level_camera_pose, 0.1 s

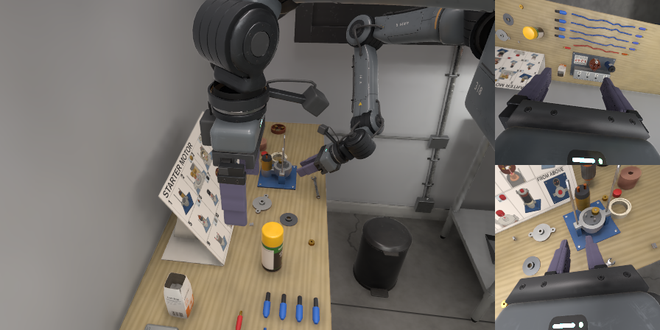R 162 705 906, -70 64 31, 40 0 92, 31. L -16 318 365, 0 100 0, -17 0 -99, 94. Base. Camera 797, -2 60 80, 100 3 0
R540676476430564531540500592031 L496580341500600500483500401094 B500500500

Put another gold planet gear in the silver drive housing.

R541677464427564524531500595031 L496579341
